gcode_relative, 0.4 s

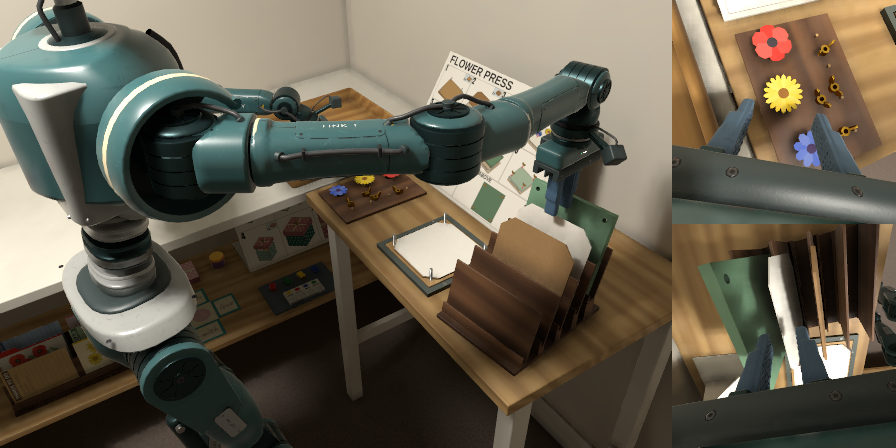R 588 -406 209, -4 0 -100, -100 3 4, 25. L 564 145 69, 45 -40 -79, -66 -75 0, 61. Base. Camera -161 -834 793, 46 66 -60, 78 -62 -9

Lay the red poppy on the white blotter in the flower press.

M100 (base) 1.3 -1.0 0.0
